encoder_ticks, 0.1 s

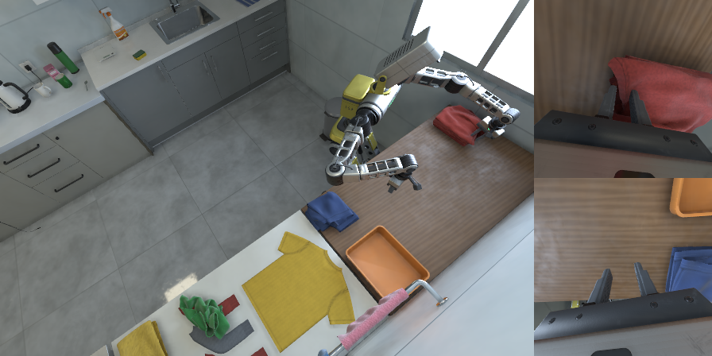R joints 106 89 -95 127 -83 99 50, 311 -355 182, 0 0 -100, -19 -98 0, 40. L joints 83 21 -92 39 89 -97 88, 560 254 58, -24 9 -97, -90 34 26, 24. Torso joints 365. Base. Camera 284 -1093 1345, -39 34 -86, 81 58 -14
3251,3055,972,3493,1105,3169,2614,40,2989,2282,999,2492,3058,950,3050,24,365,0,0,2048

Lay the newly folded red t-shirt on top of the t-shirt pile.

3251,3055,972,3493,1105,3169,2614,40,2990,2291,1000,2508,3058,949,3056,17,365,0,0,2048
